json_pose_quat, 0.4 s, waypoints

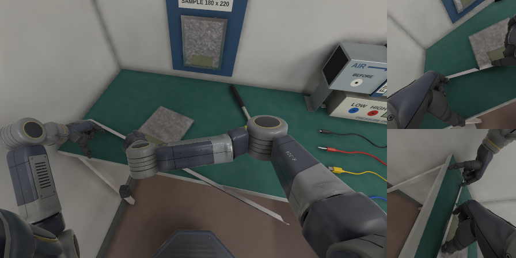R 421 182 19, 46 -22 -86, 46 89 1, 53, tips 7 1 125, 11 95 126, 6 44 64, -10 43 56, -22 42 51. L 446 367 21, -1 -9 -100, -99 13 0, 62, tips 15 6 124, 15 -99 126, 6 -43 74, -10 -41 66, -21 -39 59. Base. Head 1 53. Camera 105 2 562, 60 1 -80, 2 -100 0
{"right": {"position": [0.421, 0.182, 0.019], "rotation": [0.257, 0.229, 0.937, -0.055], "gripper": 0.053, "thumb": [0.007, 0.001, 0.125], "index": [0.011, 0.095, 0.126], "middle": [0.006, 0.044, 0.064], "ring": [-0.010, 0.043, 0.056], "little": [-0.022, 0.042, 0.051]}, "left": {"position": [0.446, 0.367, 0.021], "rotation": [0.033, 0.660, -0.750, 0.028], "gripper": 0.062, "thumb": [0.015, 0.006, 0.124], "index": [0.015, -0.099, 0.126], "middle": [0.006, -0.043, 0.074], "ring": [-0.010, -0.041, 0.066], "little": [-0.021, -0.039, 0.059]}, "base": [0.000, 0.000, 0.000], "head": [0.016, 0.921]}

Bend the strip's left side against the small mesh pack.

{"right": {"position": [0.421, 0.179, 0.009], "rotation": [0.250, 0.228, 0.939, -0.062], "gripper": 0.039, "thumb": [0.015, 0.010, 0.127], "index": [0.016, 0.084, 0.128], "ring": [-0.010, 0.043, 0.057]}, "left": {"position": [0.458, 0.361, 0.017], "rotation": [0.036, 0.655, -0.754, 0.030], "thumb": [0.015, 0.006, 0.125], "middle": [0.006, -0.044, 0.073]}, "head": [0.018, 0.921]}
